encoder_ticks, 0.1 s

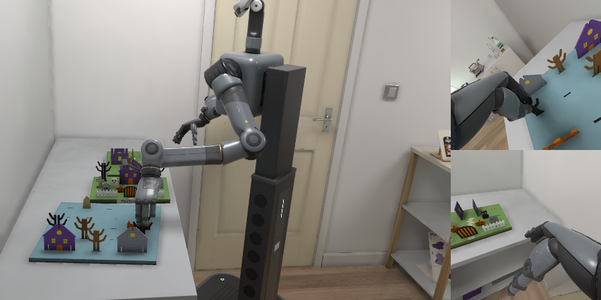R joints 26 72 -59 114 -135 27 -108, 430 -110 77, -10 52 -85, 99 2 -10, 96, tips 17 -13 122, 29 106 123, 6 107 125, -18 107 121. L joints -47 16 38 112 2 -83 90, 25 664 85, -3 2 -100, 58 -81 -3, 0, tips 16 -41 123, 24 -54 125, 6 -54 124, -13 -41 62. Torso joints 808. Base. Camera -810 1639 764, 47 -82 -32, -85 -52 9
2343,2862,1376,3348,512,2354,823,96,17,-13,122,29,106,123,6,107,125,-18,107,121,1516,2226,2481,3323,2066,1100,3071,0,16,-41,123,24,-54,125,6,-54,124,-13,-41,62,808,0,0,2048

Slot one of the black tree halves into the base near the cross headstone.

2343,2862,1377,3348,512,2354,823,96,17,-13,122,29,106,124,6,107,125,-18,107,121,1516,2226,2482,3323,2066,1100,3071,0,20,-68,110,23,-38,117,6,-41,117,-13,-41,59,808,0,0,2048
